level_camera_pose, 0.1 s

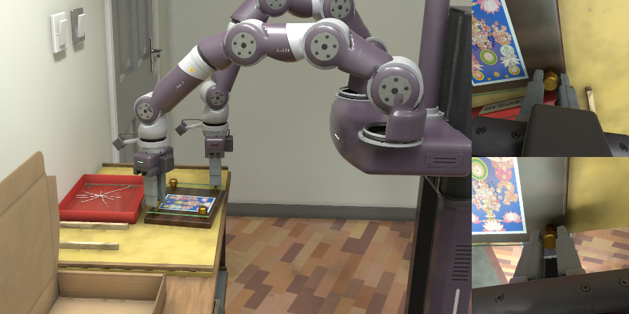R -45 546 1444, 1 100 1, -1 -1 100, 20. L -183 545 1299, 1 100 0, -49 0 -87, 20. Base. Camera 613, 0 32 95, 100 -1 0
R489636611501600501499499600020 L454636575501600500451500413020 B500500500

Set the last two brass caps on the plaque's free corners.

R489638611501600501500499600000 L455638575501600500449500414000
